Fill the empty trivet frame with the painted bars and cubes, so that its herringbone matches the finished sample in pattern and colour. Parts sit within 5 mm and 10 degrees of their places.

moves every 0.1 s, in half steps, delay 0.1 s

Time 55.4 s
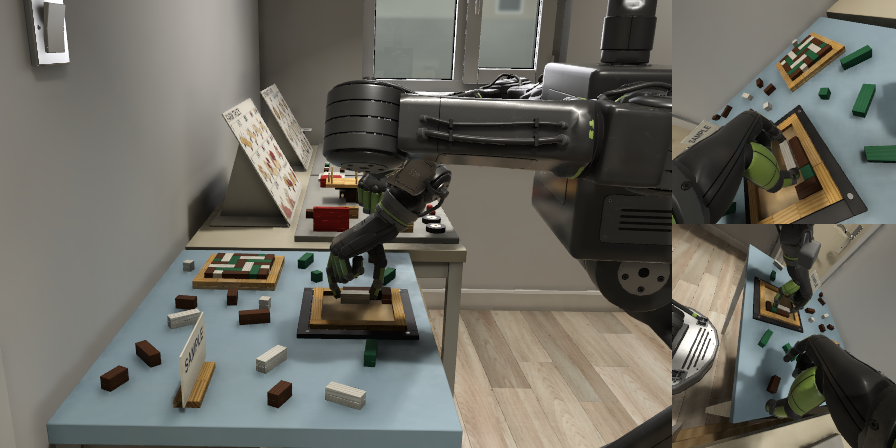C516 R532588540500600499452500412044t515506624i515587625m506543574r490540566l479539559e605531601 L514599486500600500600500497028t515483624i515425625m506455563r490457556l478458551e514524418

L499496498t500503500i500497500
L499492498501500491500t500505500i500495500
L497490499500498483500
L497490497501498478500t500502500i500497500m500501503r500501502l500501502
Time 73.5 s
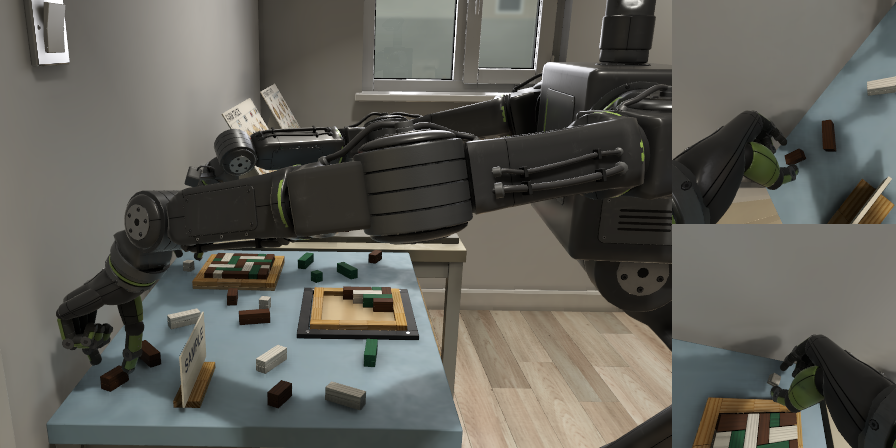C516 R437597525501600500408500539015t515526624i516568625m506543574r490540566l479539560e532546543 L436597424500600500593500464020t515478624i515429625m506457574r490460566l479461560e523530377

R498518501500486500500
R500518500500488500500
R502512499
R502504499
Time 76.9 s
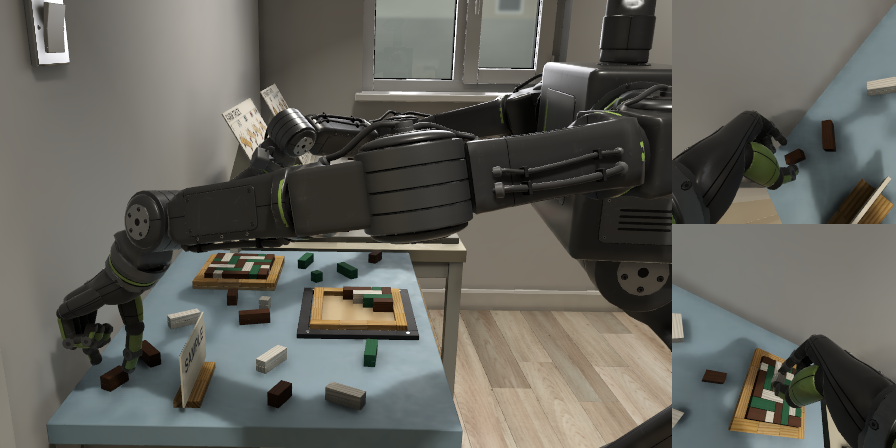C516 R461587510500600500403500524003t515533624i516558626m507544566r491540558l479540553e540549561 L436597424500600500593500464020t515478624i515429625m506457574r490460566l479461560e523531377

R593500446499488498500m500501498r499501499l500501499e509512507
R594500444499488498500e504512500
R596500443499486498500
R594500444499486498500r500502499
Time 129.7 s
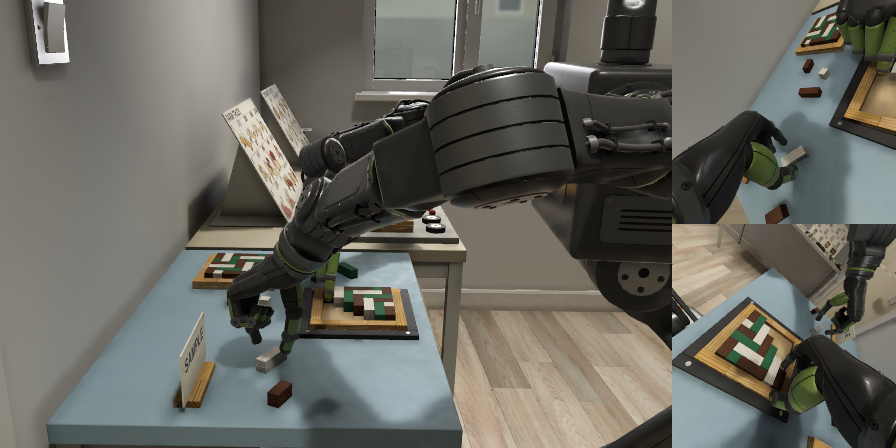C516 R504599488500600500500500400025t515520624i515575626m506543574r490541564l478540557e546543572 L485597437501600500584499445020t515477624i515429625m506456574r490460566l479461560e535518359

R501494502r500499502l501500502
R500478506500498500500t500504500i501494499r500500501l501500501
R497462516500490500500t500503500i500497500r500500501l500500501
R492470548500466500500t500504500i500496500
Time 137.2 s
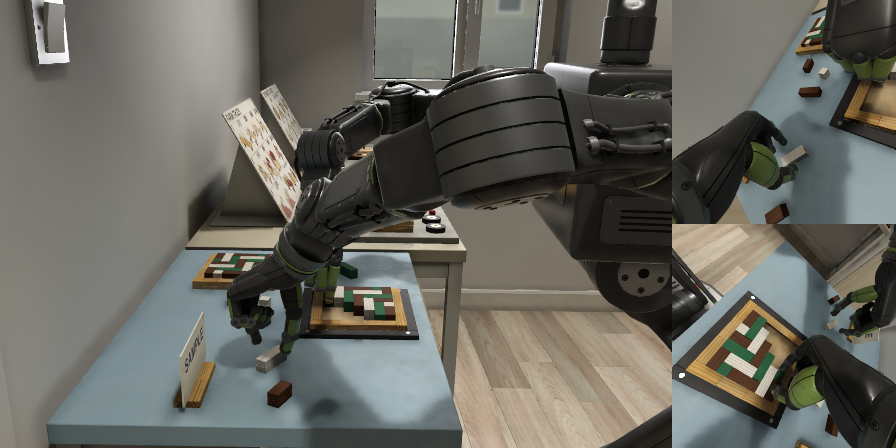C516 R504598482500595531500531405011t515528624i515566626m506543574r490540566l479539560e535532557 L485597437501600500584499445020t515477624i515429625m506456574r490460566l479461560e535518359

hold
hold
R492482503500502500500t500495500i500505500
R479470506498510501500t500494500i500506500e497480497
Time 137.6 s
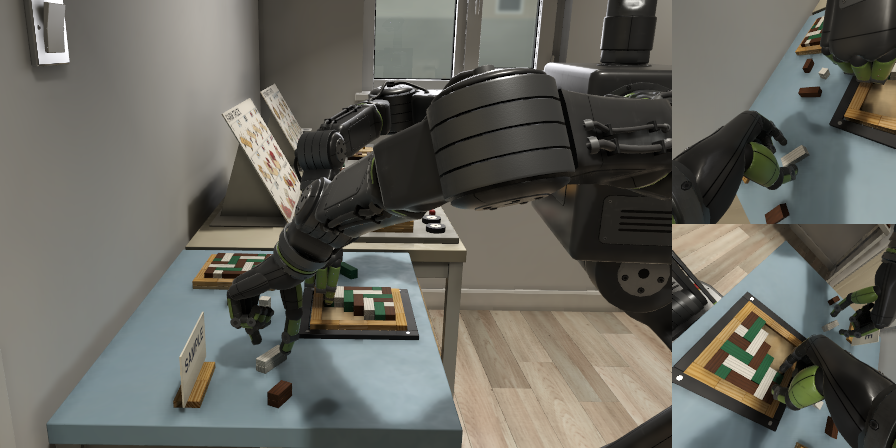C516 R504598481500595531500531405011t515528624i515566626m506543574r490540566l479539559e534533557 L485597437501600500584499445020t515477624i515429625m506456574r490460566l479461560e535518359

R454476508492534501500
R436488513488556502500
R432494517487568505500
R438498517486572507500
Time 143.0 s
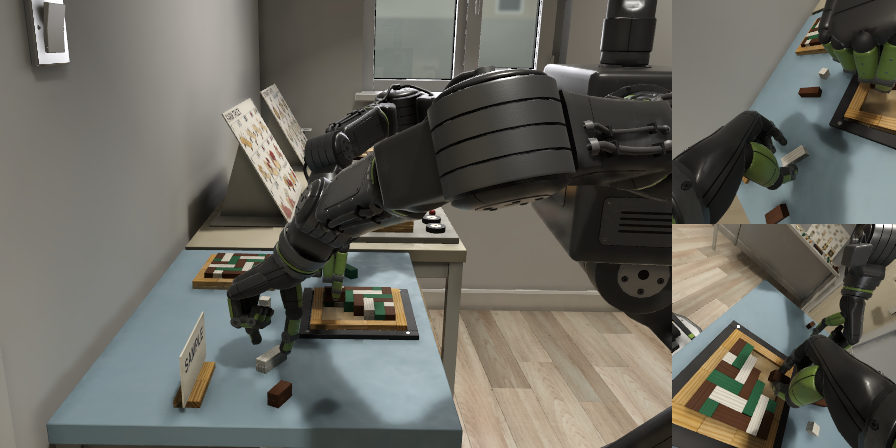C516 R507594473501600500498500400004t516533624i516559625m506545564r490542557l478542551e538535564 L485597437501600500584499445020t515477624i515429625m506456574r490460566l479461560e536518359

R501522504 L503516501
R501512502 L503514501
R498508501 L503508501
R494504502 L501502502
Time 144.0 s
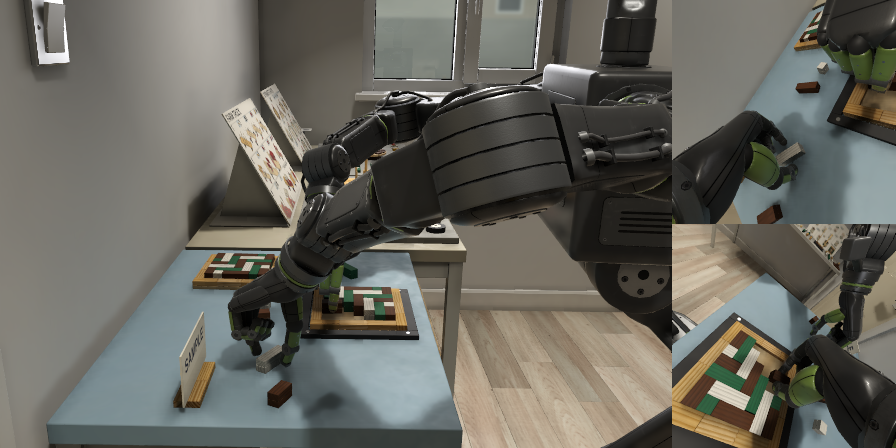C516 R506599473501600500497500400004t516533624i516559625m506545564r490542557l478542551e538538563 L485601437500600500584500446020t515477624i515429625m506456574r490460566l479461560e535521359

Rt500499500i500501500m500500501r500499500 Li500504500
R502496499t500497500i500503500m500500501r500500501 Lt500496500i500504500
R502496499503500501500t500497500i500503500 Lt500496500i500504500
R503496497517498500500 Li500504500
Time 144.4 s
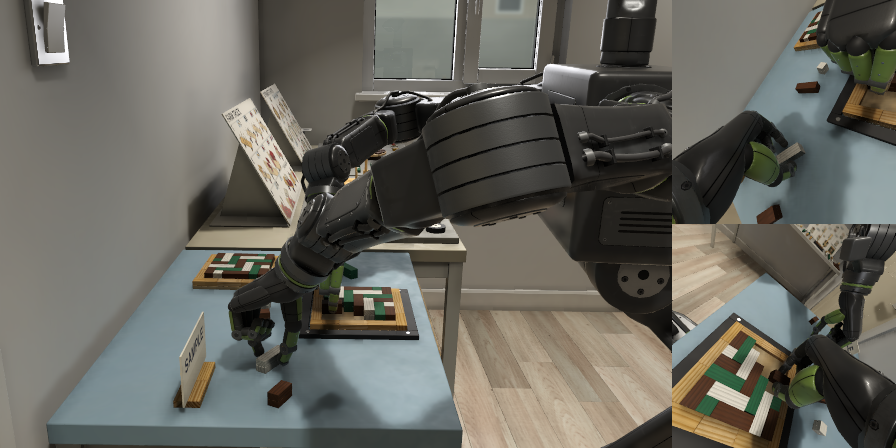C516 R506599473501600500497500400007t515531624i516561625m506545564r490542556l478542551e538538563 L485601437500600500584500446013t515472624i515433625m506456574r490460566l479461560e535521359

R504494492532496499500i499502500m500500502r500499502l500499501 Lt500496500i500504500
R501492491540496500500t500499500i499502500m500499505r500498504l501498505 Lt500496500i500504500
R502492495539498501500m500500505r500499504l500499503 Lt500496500i500505500
R502494506525500499500m500499506l501499505 Lt500496500i501505500
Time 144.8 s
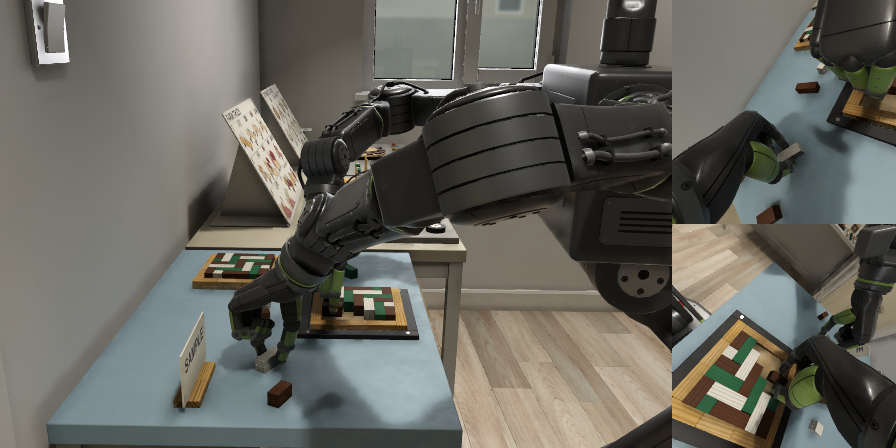C516 R506598472500598520500520402010t515529624i515564625m506544566r490541559l478541553e533531554 L485601437500600500584500446006t515468624i515438625m506456574r490460566l479461560e535521360

R502496518m500500505r500500502l501499504e499484496 Lt500498499i500503499l500500499
R505498524m500499504r500500502 Lt500493498i501507498m500500498r500500498l500500498
R504498522m500500502r500500502l500499502 Lt501489496i502511496m500500497r500500497l500500497
R504500518m500500502r500500502l500500502 Li502510496
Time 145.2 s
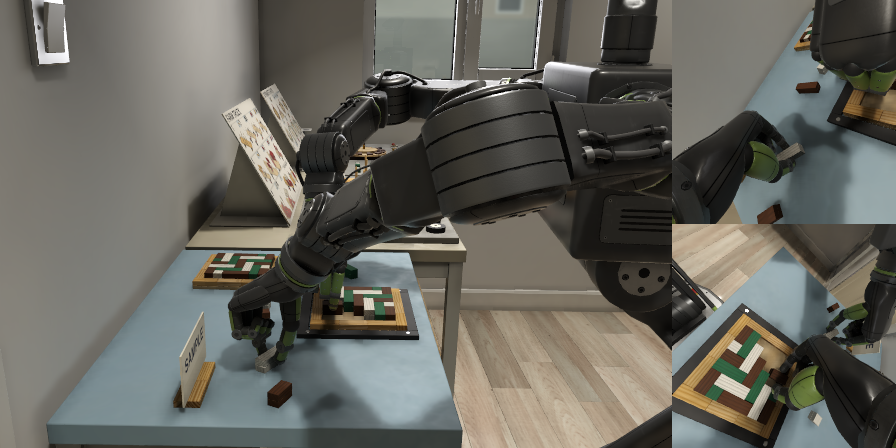C516 R506598475501595531500531405010t515529624i515565625m506544572r490541562l479539558e532527551 L485601437500600500584500446004t515467624i515440626m506456574r490459566l479461559e535521360

R502498512r500500502l500500501 Lt501488496i502511496m500500497r500500497l501500497
R503498509r500500502 Lm500500497r500500497
Lt501489497m500500497l501499498
R502498499r500499501 Lm500500497r500500497l500500498
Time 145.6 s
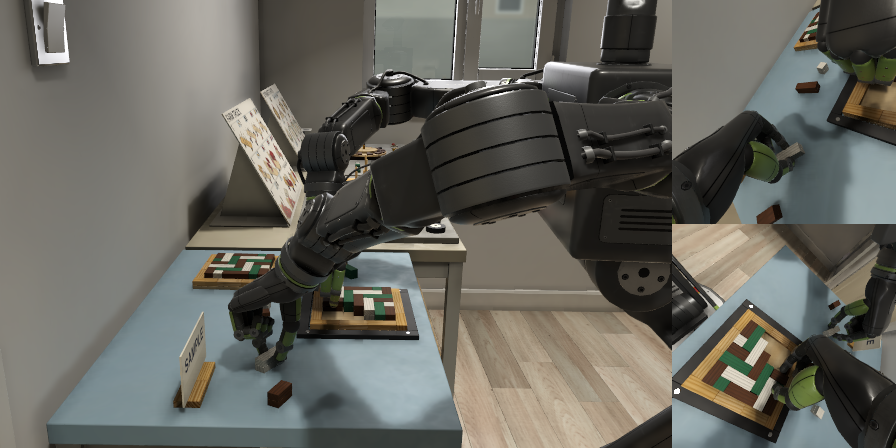C516 R506598478501595531500531405010t515529624i515565625m506543574r490541565l479539559e533527554 L485601437500600500584500446003t515466624i516440625m506456570r490460562l479461556e535521360

R500498494
R502498493 Lm500500497r500500497l500500498
hold
R503498501 Lm500500497r500499498l500499498
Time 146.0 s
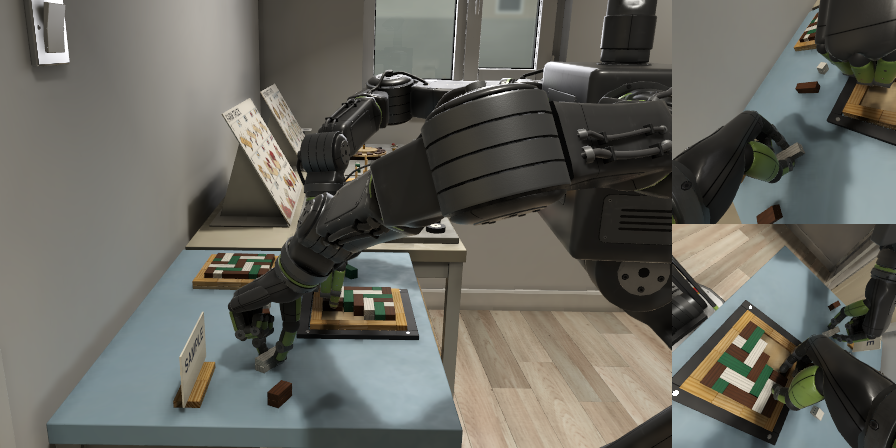C516 R506598477501595531500531405010t515529624i515565625m506543574r490540566l479539559e533527553 L485601437500600500584500446003t515466624i516440625m506456567r490460559l479461554e535521360

hold
hold
Lt502488497m500499498r499499499l500499499
R501488504t500493500i500506500 L503486503500498500500
R503468508498502501500 L507468506500494500500
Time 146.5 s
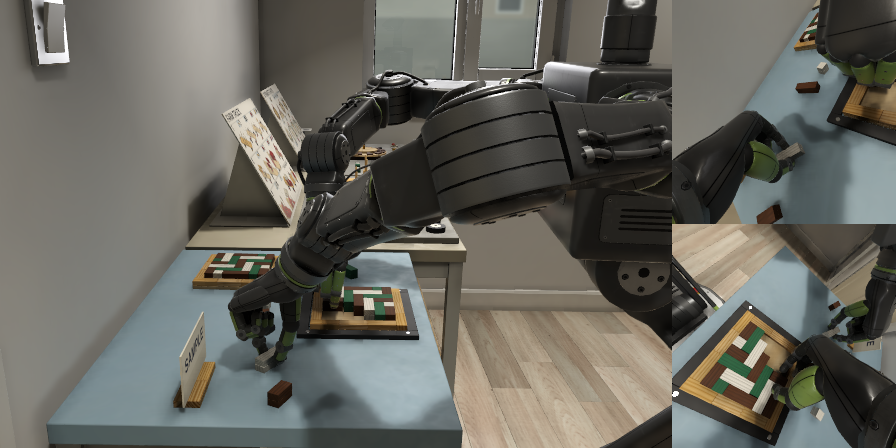C516 R506598477501595531500531405011t515529624i515565625m506543574r490540566l479539559e533527553 L485601437500600500584500446003t515466624i516440625m507455563r490459557l479459551e535521360

R505458532494516502500 L513458517497478499500r500499499l500499500
R510464569488538502500 L522458530497452499500
R513478598484556504500e571486610 L529468543500434500500
R513488604481564507500e586490611 L529480545501426502500
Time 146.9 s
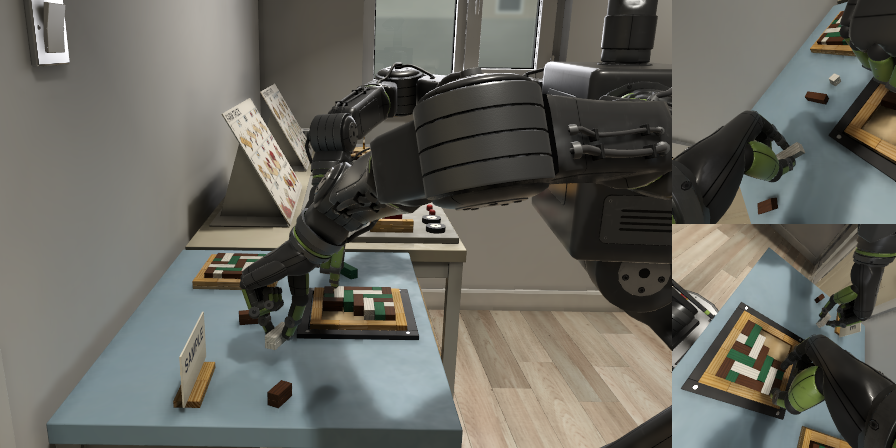C516 R508591487505597524481525405020t515522624i515571625m506544574r490540566l479539559e538524563 L488593441501600500595499469003t515466624i516440625m507455563r490458556l478458551e533519362

R515496599482566509500 L528488541498426501500
R516500594482566509500 L528492536498426501500e447500594
R515504588485562510500 L528496535500426500500e454504600
R515510580487554511500 L525498533500428500500
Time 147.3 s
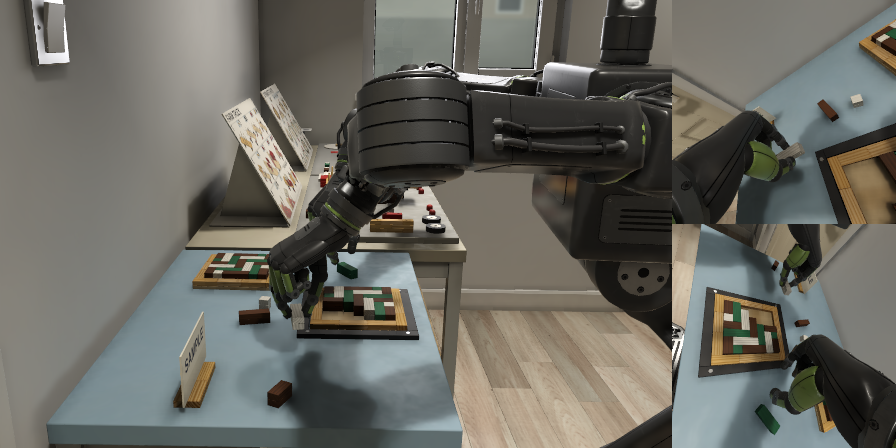C516 R510590505507599509441512420020t515522624i515571625m506544574r490540566l479539559e558524585 L493591448500600500599500516003t515466624i516440625m507455563r490458556l478458551e522519379

R512518566491542510500 L525498533499428498500
R509524548496530508500 L525498533499426498500e478494602
R506524528500518504500 L525500533497426499500e486474605
R504520511 L525498533498428501500e494474598
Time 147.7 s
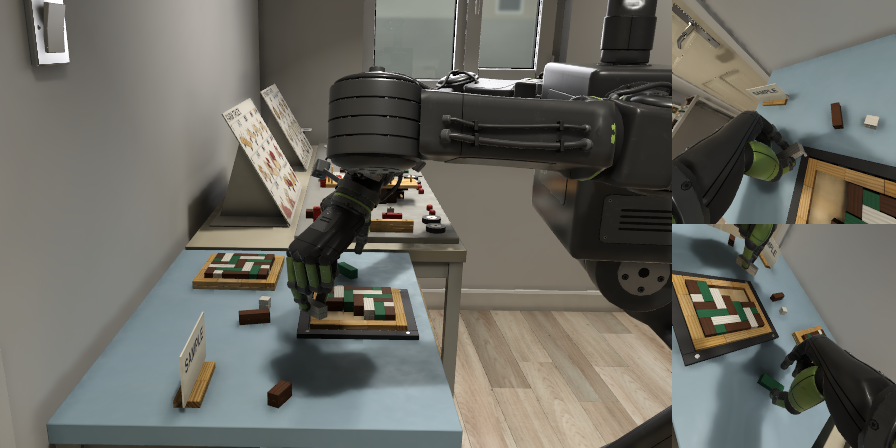C516 R512594519501600501418501442020t515522624i515571625m506544574r490540566l479539559e574528595 L499591456500600500576500565003t515466624i516440625m507455563r490458556l478458551e516521399

R501514502 L528498535500428500500e501474589
L528498536500428500500e504486581
R500498496500500500500 L529498538500432500500e507494570
L530504536500440500500e508498563
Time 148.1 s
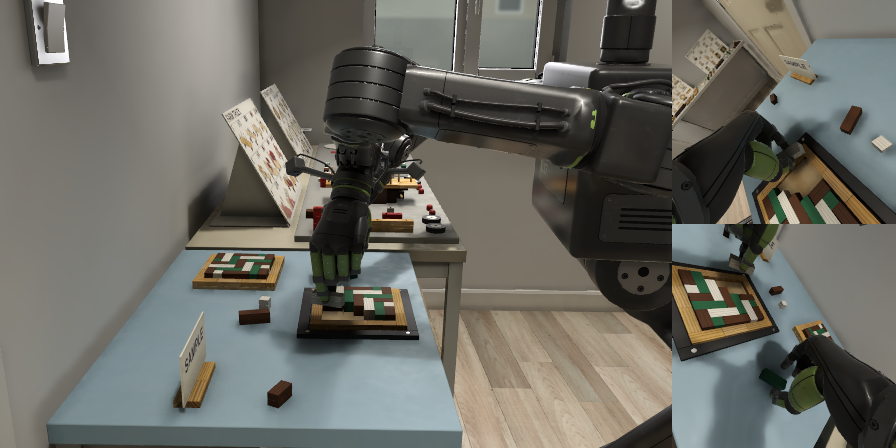C516 R512598521500600500416501445020t515522624i515571625m506544574r490540566l479539559e575530595 L505591465500600499525501597003t515466624i516440625m507455563r490458556l478458551e515515419

L523508528500458500500e507502542
L511512513502480499500
L504512500
hold
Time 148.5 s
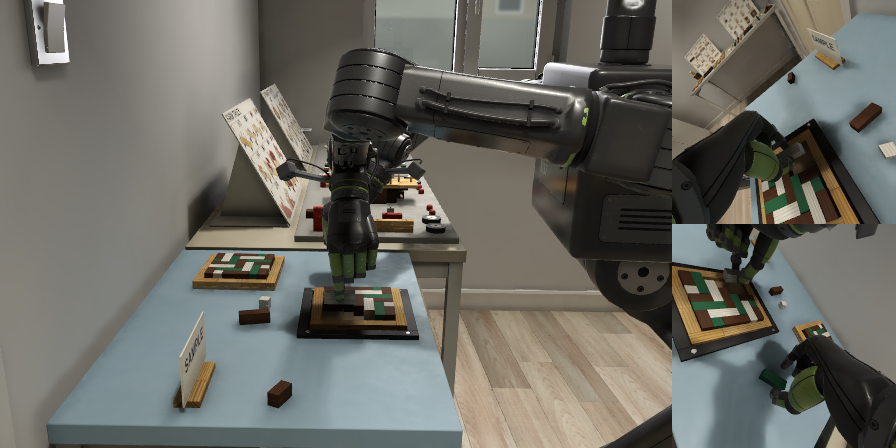C516 R512597521500600500416500445020t515522624i515571625m506544574r490540566l479539559e575530595 L508593470500600499499501600003t515466624i516440625m507455563r490458556l478458551e516516428

L501500497
hold
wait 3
R503498497 L500498496
hold
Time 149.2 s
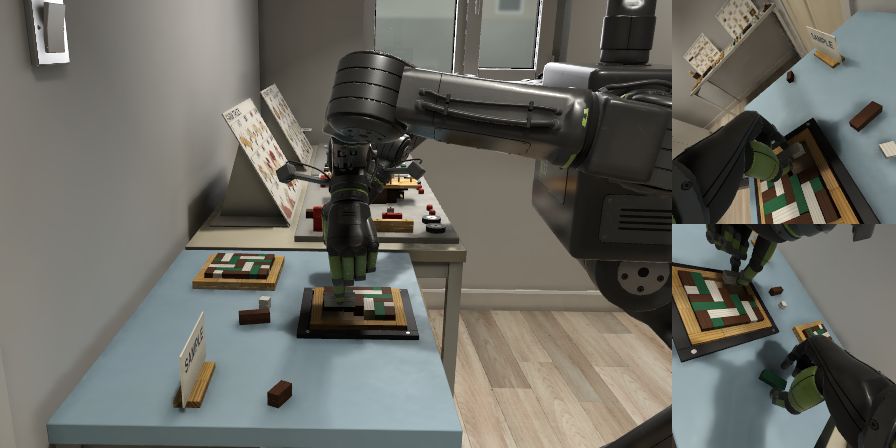C516 R512597521500600500416500445020t515522624i515571625m506544574r490540566l479539559e575530595 L508594470501600500500500600003t515466624i516440625m507455563r490458556l478458551e516517428

R501498497
hold
R501498497
L501500497
R500504496 L502510499500502500500
R500512496 L503520501501504502500e498526505
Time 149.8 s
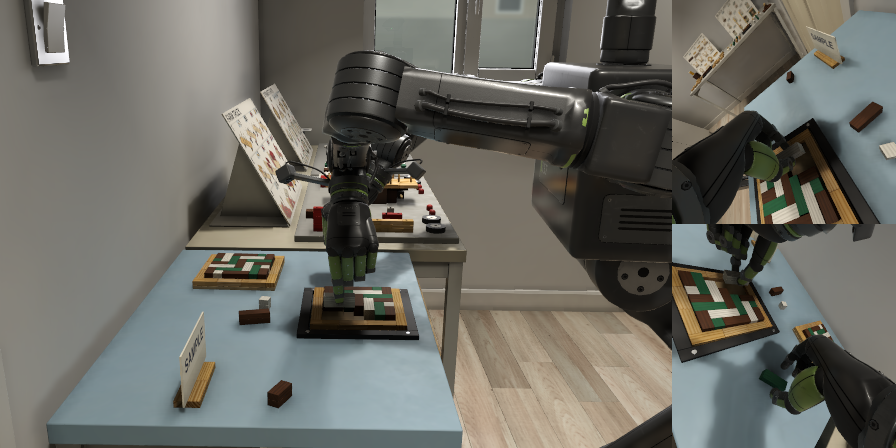C516 R512598521500600500416500445020t515522624i515571625m506544574r490540566l479539559e575530595 L508594470501600500500500600003t515466624i516440625m507455563r490458556l478458551e516517428

R501516497 L501520502
R501514497 L499514498500502500500
R501510497 L497508497
L495504498
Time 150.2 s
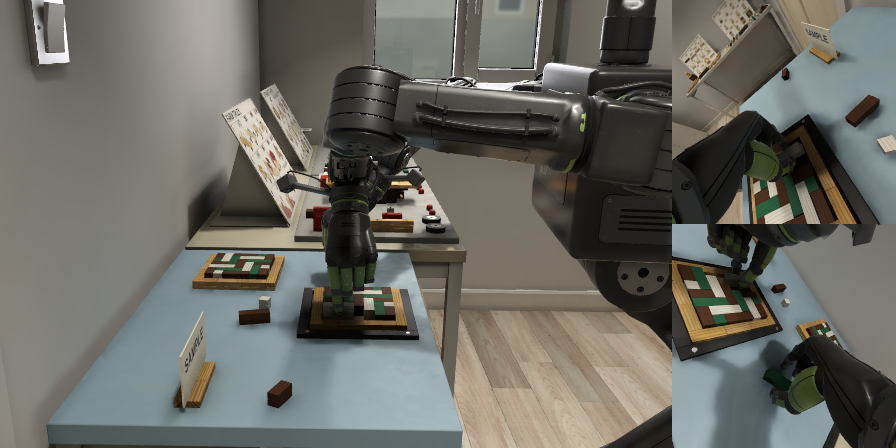C516 R512601520501600500416501445020t515522624i515571625m506544574r490540566l479539559e574531595 L508598470500600499502501600003t515466624i516440625m507455563r490458556l478458551e516521428

R502500499 L497502499
hold
hold
hold
Rt500504500i500496500 L501496497t501494498i500505498
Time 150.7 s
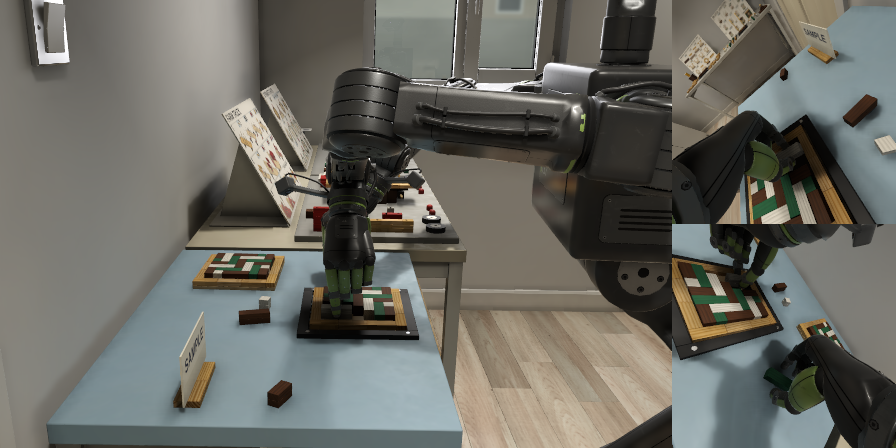C516 R512602520500600500416500445020t515522624i515571625m506544574r490540566l479539559e574532594 L507599470500600499502501600003t515466624i516440625m507455563r490458556l478458551e516521428

Lt499500500i500501500
Rt500504500i500495500 L500496496t500502500i500498500
Rt500504500i500495500 L500496496503500501500t500504500i500496500
Ri500495500 L502496493517500500500t500504500
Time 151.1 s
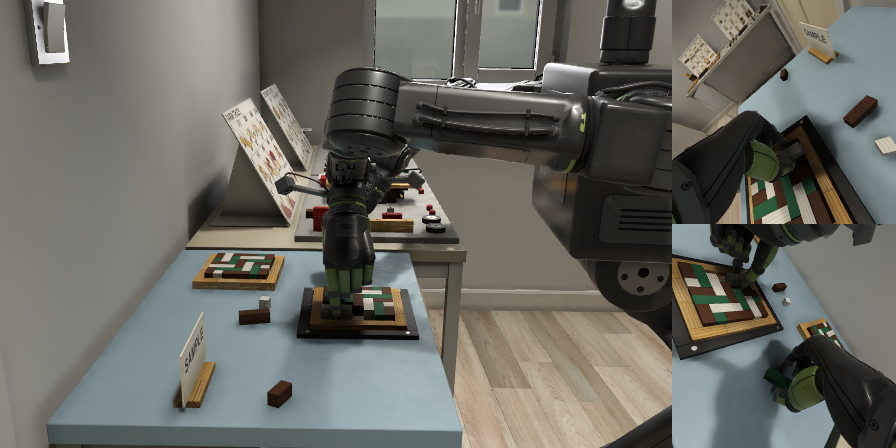C516 R512602520500600500416500445014t515526624i515567625m506544574r490540566l479539559e574532594 L507599470500600500502500600006t515468625i516438625m507455563r490458556l478458551e516521428

Rt500503500i500495500 L503494490534500500500t500504500m500500501r500500501
Rt500503500i500495500 L502492489540500500500m500500502r500502503l500500503
Rt499503500i500495500 L502492493538500499500m500501506r500502506l501502505
Rt500503500i501495500 L501494504525500499500m500502508r500501504l501503504
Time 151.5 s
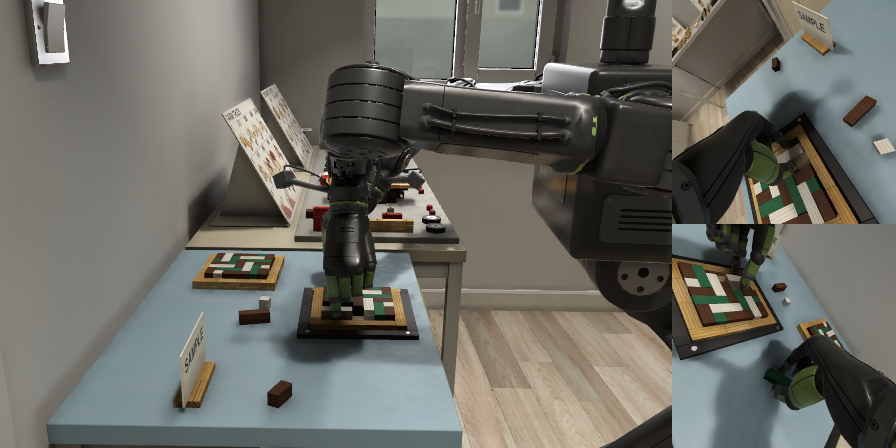C516 R512602520500600500416500445007t515530624i516561626m506544574r490540566l479539559e574532594 L507598469500597523502477597012t515472625i516435625m507455564r490459558l478458553e515519416

R500498500t500504500i501495500 L501498515m500501504r500500503l501502504
Rt500502500i500497499 L501500521m500500502r500500502l500500503
Rt501506498i501493497m500500498r500500499l500500499 L503498520m500500502r500500502
Rt501511497i502489496m500500497r500500497l501500497 L504498516r500500502l500500502
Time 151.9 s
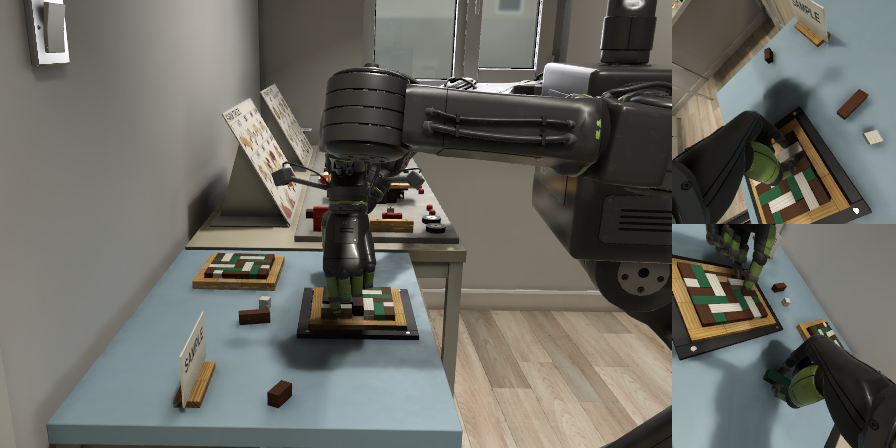C516 R512602520500600500416500445005t515531625i516558626m506544574r490540566l479539559e574532595 L507597472500595530502470595011t515472624i516435625m507457569r490459562l479461557e514520412

L503498509r500500502
Rt501512497m500500497r500500497 L502498506m500500502r500500502
Ri501489496m500500497r500500497l501500498 L501498504m500500502r500500502
Rm500500497l500500498 L501498497l500500501
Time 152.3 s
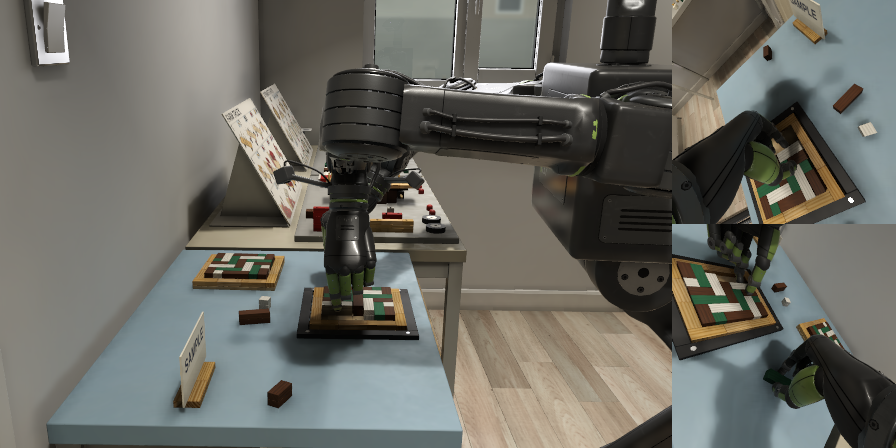C516 R512602520500600500416500445004t515532624i517558626m506544571r490540562l479539557e574532594 L508597475500595530502470595011t515472624i515434625m507457572r490460565l479461559e514520415

Rm500500497r500500497l500500498 L503498490m499499502
Rm500500497r500500497l500500498 Li499501500
hold
Rm500500497r500501498l500501498 L501498497
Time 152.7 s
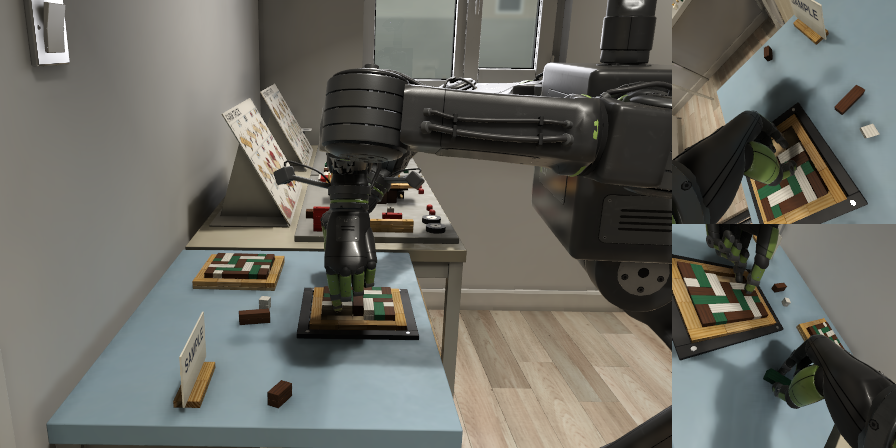C516 R512602520500600500416500445004t515532624i516557625m507544567r491540559l479539554e574532594 L508597474500595530502470595011t515472624i515435625m506456574r490460566l478461560e514520414

hold
R501494497 L501496497t500506500i500494500
R502478495m500501498r499501499l500501499 L496478495500502500500t500518500i500482500
R501462485500496500500 L488460490498508501500t500521500i500479500
R500456455500482500500 L459458477494530500500
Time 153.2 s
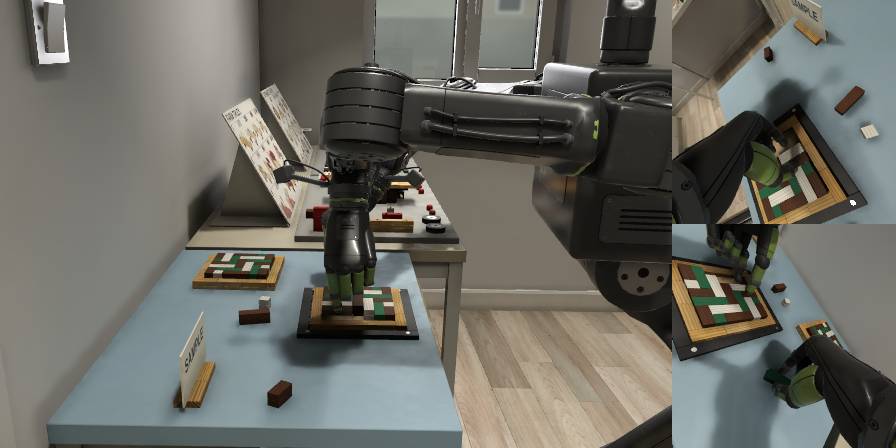C516 R512601520501600500416501445004t515532624i516557625m507544565r491541558l479540552e574531595 L508597474501595530502470595016t515475625i515432625m506456575r490460566l478461560e514519413

R501458421500466500500r500501499l500501499e443476474 L432466461488552502500
R498470403500454500500e426478461 L421476454487564505500
R496482397500446500500e422484450 L425488457485570506500e501488487
R498492396500442500500e421490442 L430494460486572507500e504484477
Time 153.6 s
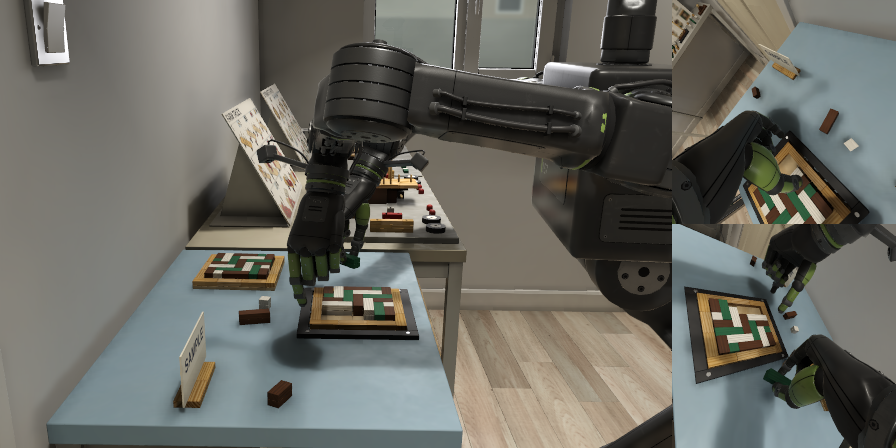C516 R512592506500600500431501428005t515532624i516557625m507545563r490542556l478542551e564527589 L495589467508597522535477591044t515494625i515413625m506456575r490460566l478461560e515514409

R501496397500442500500e423496435 L433496463487570511500
R501496399498444501500e429502428 L432496461490570514500
R501498404498448501500 L434498460490570514500
R500498415498456501500 L436498460492564514500
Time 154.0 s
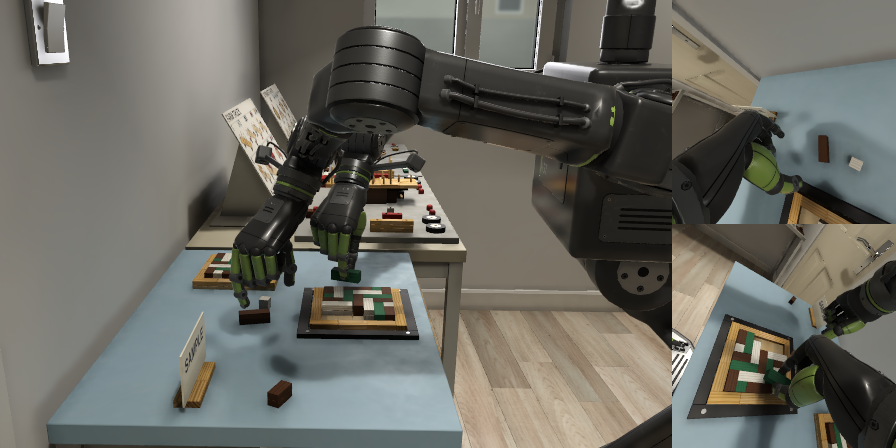C516 R511591484500600501467501406005t515532624i516557625m507545563r490542556l478542551e547526575 L479588458509599507577489563045t515494625i515413625m506456575r490460566l478461560e517510402

R501498427498466501500 L439498463494556513500
R500502442500476500500 L450498467497542510500
R501508457500484500500 L459498475498528507500
R502512478499492503500 L472498483500514504500
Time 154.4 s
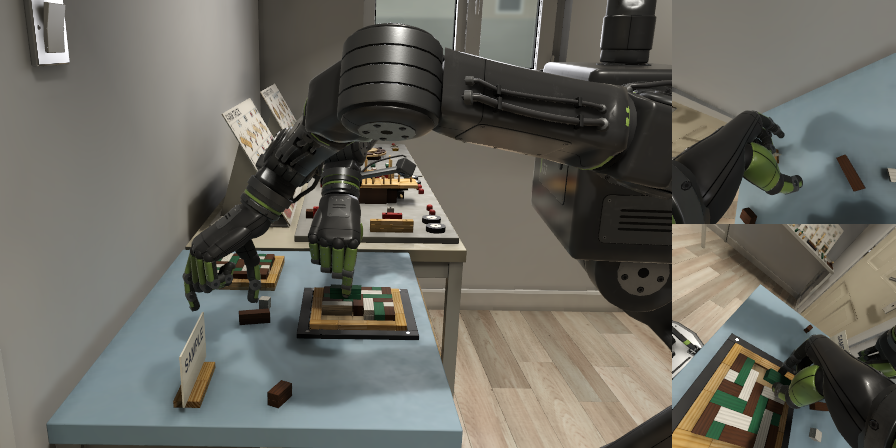C516 R511591469501600500492500400005t515532624i516557625m507545563r490542556l478542551e537529562 L467588451503600500596498529045t515494625i515413625m506456575r490460566l478461560e519510391

R502514493 L484498491
R503508501 L492498496
R501500502500500500500 L498498501501500502500
L503498501
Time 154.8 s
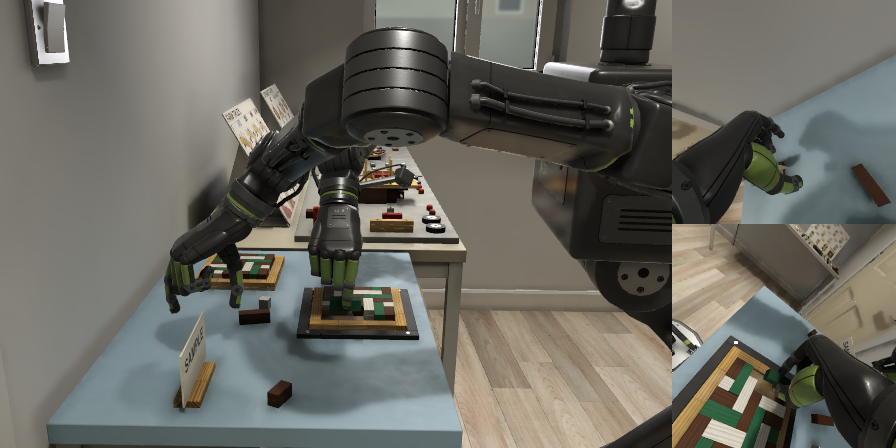C516 R511594465500600500497500400005t515532624i516557625m507545563r490542556l478542551e535531559 L461588447500600500598500520045t515494625i515413625m506456575r490460566l478461560e519511389

hold
R503498501
hold
R503498503
R503498503 L503496503
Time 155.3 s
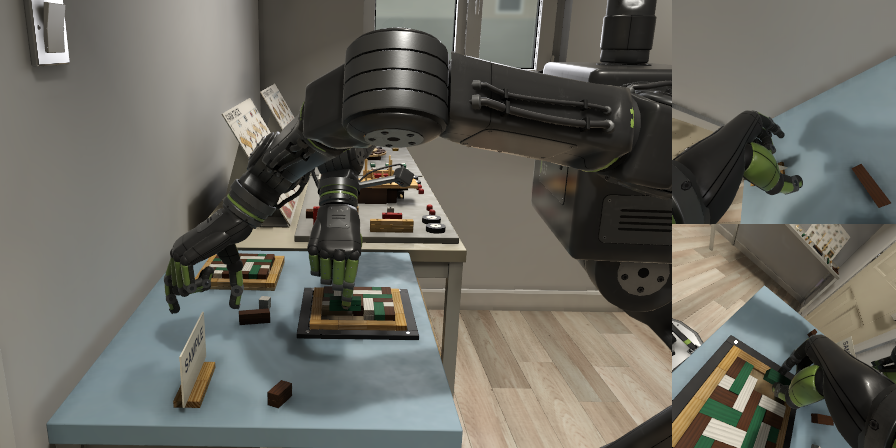C516 R511594465500600500497500400005t515532624i516557625m507545563r490542556l478542551e535531559 L461588447500600500598500520045t515494625i515413625m506456575r490460566l478461560e519511389

hold
hold
hold
R503510501500498500500
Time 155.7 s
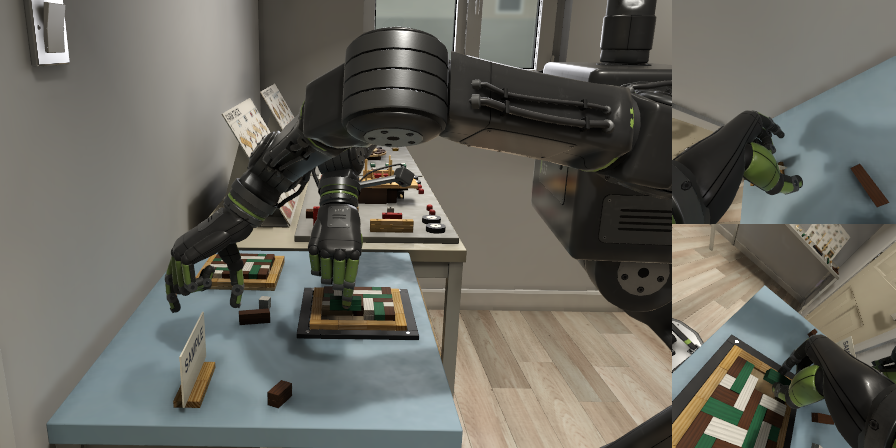C516 R511594465500600500497500400005t515532624i516557625m507545563r490542556l478542551e536531559 L461588448500600500598500520045t515494625i515413625m506456575r490460566l478461560e519511389

R503522503e499508496
R503522503500498500500
R503514501
R506508498
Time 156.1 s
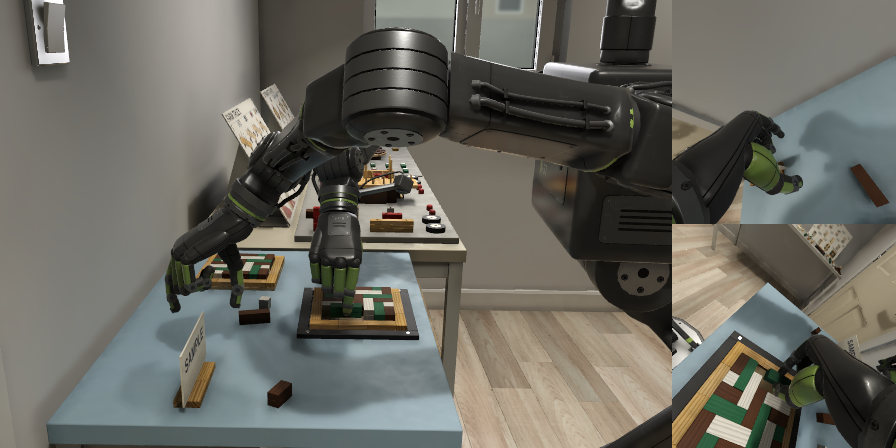C516 R511597466500600500498500400005t515532624i516557625m507545563r490542556l478542551e536533559 L461588448500600500598500520045t515494625i515413625m506456575r490460566l478461560e519511389

R506504498
hold
R502500499
hold
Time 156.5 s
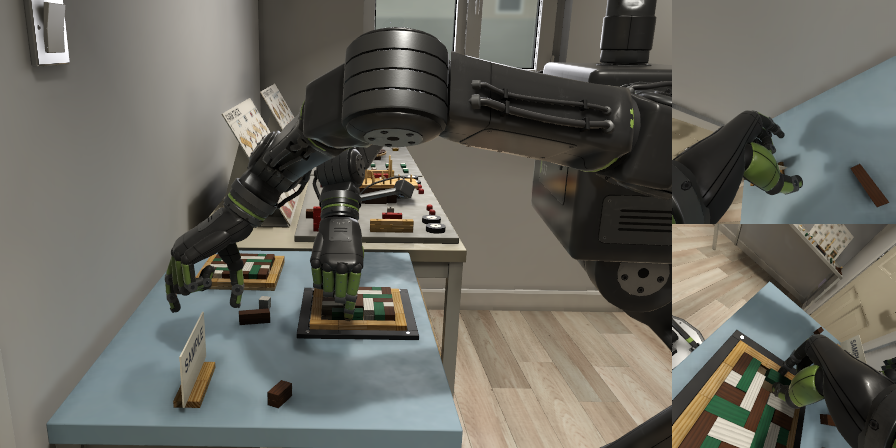C516 R512599465500600500499500400005t515531624i516557625m507545563r490542556l478542551e535533559 L461588448500600500598500520045t515494625i515413625m506456575r490460566l478461560e519511389

hold
R502498499t502509498i501493498r500501500
Rt500503499i500498499
R501496497t500499500i500501500r500499500
R501496497504500500500t500497500i500503500r500499500
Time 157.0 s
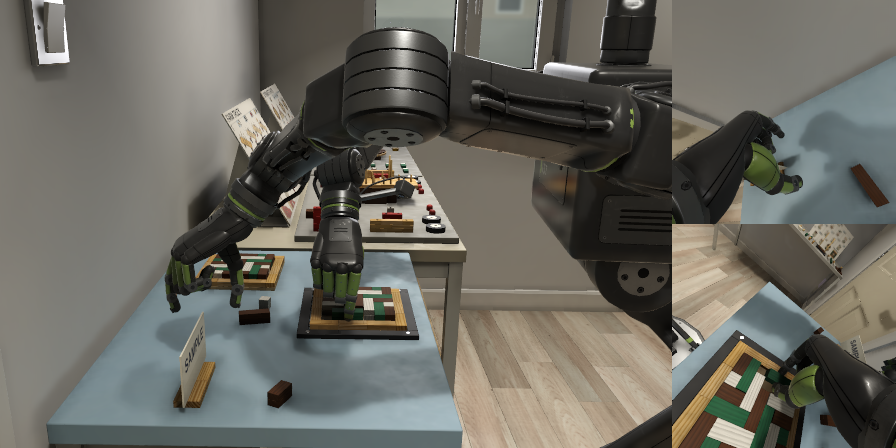C516 R512599465500600500499500400006t515531624i516558625m507545563r490543556l478542551e535533558 L461588448500600500598500520045t515494625i515413625m506456575r490460566l478461560e519511389

R500496496517500500500t500495500i500504500
R502494493532498499500
R503492490540498498500t500499500i499504500m500500502r500500502l500499501
R502492495540500500500t500501500i499503500m500498504r500500504l500498504
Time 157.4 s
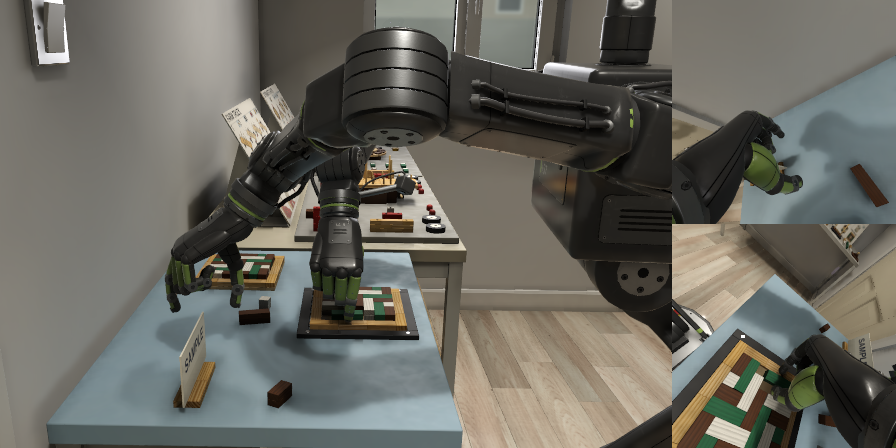C516 R512599465500599516500516401012t515526624i516562625m507545563r490542556l478542551e532529552 L461588448500600500598500520045t515494625i515413625m506456575r490460566l478461560e519511389

R503494508526500501500t500502500i499503500m500497506r500499503l500499503
R503496520m500500505r500499506l501499505
R505498526m500500504
R506498523m500499503r500500504l500500503e506492515
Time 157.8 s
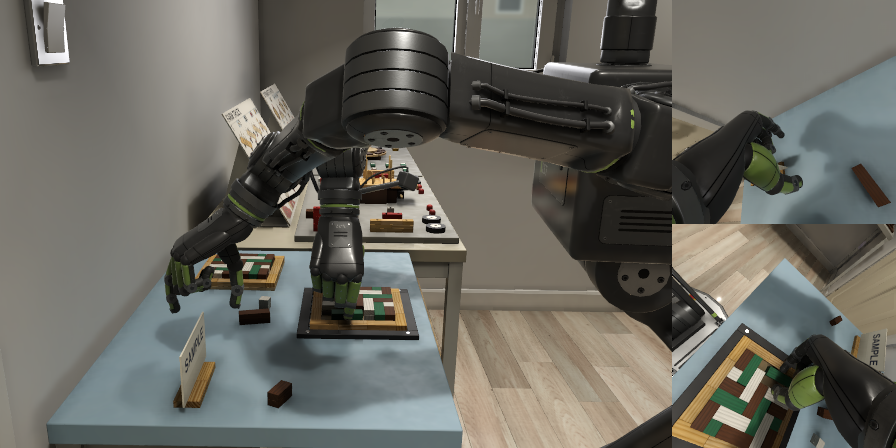C516 R512598467500595531500531405011t515528624i515565625m507543569r490541560l478540555e530524545 L461588447500600500598500520045t515494625i515413625m506456575r490460566l478461560e519511389

R506498515m500499503l500500502e503494509
R504498511r500500502l500500502 L502498499
R505498509m499501502
hold
